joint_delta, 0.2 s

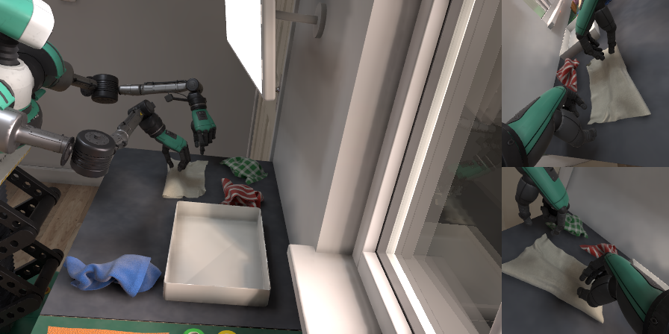R joints 87 4 -87 87 36 -82 85, 535 142 69, 6 7 -100, 100 3 6, 12, tips 15 33 124, 21 61 126, 4 61 125, -12 61 122, -27 62 109. L joints 61 46 -34 72 86 -80 -61, 607 300 66, 7 3 -100, -36 93 0, 28, tips 15 -17 124, 15 -76 125, 7 -43 74, -10 -40 66, -22 -39 59. Torso joints 185. Base. Camera 620 -1323 808, 10 89 -44, 99 -5 13

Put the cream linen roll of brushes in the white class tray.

R496527507524502506499506t500496500i500503499m500504500r500504500l500504500 L471524511550490527592503t500503500i500499500m500500500r500500500l500500500 B500500500
